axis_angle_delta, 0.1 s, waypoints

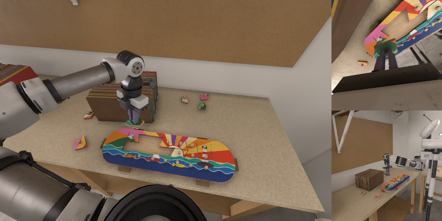R 618 50 165, -11 12 -99, -72 -70 0, 10. Base. Head -10 47. Camera 248 -14 593, 67 -12 -73, -17 -98 0

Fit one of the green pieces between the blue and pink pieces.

position: -2.3 3.0 -5.5; rotation: 0.00 0.00 1.00 15.0; gripper: 0.0
base: 0.0 0.0 0.0
head: 0.1 0.0
